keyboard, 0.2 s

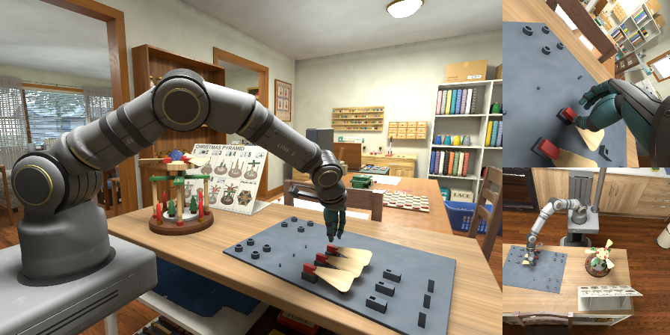R 212 276 624, 0 100 0, 65 0 76, 22, tips 12 22 104, 20 57 105, 6 56 105. Base. Camera 1190, 0 16 99, 100 0 0

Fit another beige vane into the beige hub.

> d1 f12 w1
